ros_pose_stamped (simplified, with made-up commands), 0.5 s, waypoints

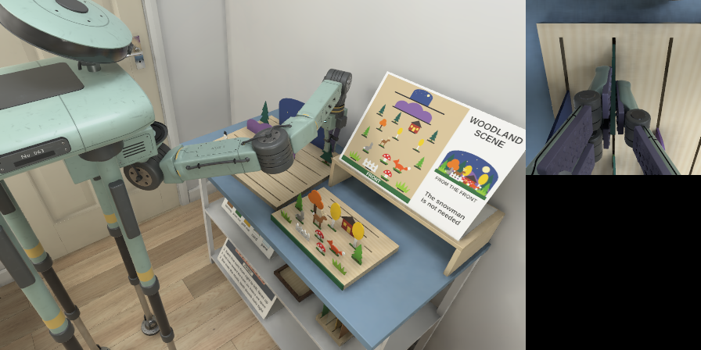R 811 -134 95, 0 0 -100, -100 -8 0, 2. Base. Camera 3 -839 824, 46 62 -63, 81 -59 1
pose: {position: {x: 0.8114, y: -0.1340, z: 0.0954}, orientation: {x: 0.736, y: -0.677, z: 0.001, w: 0.000}}
gripper: {position: 0.0024}
base: {forward: 0.0000, left: 0.0000, turn_left: 0.000}

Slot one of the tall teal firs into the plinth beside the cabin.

pose: {position: {x: 0.7916, y: -0.1537, z: 0.2247}, orientation: {x: 0.736, y: -0.677, z: 0.001, w: 0.000}}
gripper: {position: 0.0000}
base: {forward: -0.0001, left: 0.0000, turn_left: 0.000}
